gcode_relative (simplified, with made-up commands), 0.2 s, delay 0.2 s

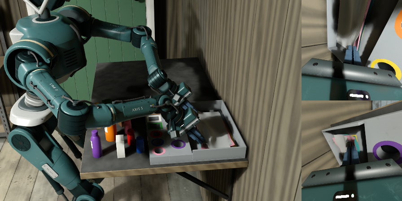R 634 -219 867, 65 15 -74, -73 -15 -67, 2. L 600 -33 866, 66 14 -74, -72 -16 -67, 2. Base. Camera 627 -1234 1608, -14 85 -50, 99 15 -3

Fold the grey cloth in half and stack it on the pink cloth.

T1 G91 G1 X-0.5 Y-0.2 Z-0.1 A0.0 B0.0 C0.0 S0.0
T2 G91 G1 X-0.4 Y-0.3 Z-0.2 A0.0 B0.0 C0.0 S0.0
